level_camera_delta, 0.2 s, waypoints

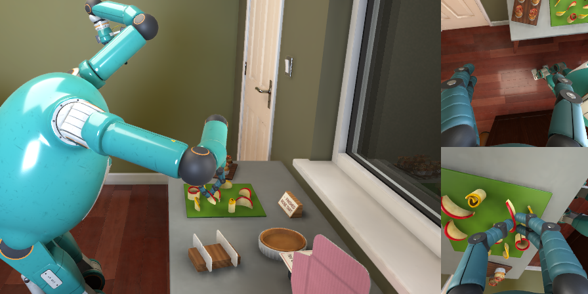R -9 560 1283, -5 99 15, -93 1 -37, 1, tips 0 -9 146, 12 8 147, -12 8 147. L -410 218 1753, 37 93 -1, -3 0 -100, 126, tips 0 75 145, 12 -74 147, -12 -74 147. Base. Camera 634, 1 30 95, 100 -5 0

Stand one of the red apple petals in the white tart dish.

R508478491499508501499t500502499i500499499m500499499 L500500500 B500500500
